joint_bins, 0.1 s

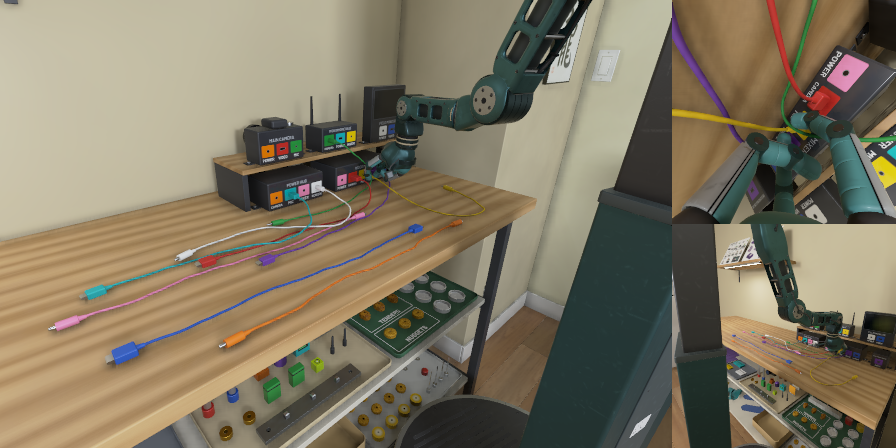R joints -1 16 71 1 -83 -14, 580 36 34, 68 18 -71, 68 19 71, 28, tips 0 30 107, 16 9 153, -16 9 153. Torso joints 816. Base. Camera -311 623 370, 81 -41 -42, -45 -89 1

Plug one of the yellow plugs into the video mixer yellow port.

128 128 128 128 128 128 20 128 128 128 121 124 125 135 124 124 128 128 128 128
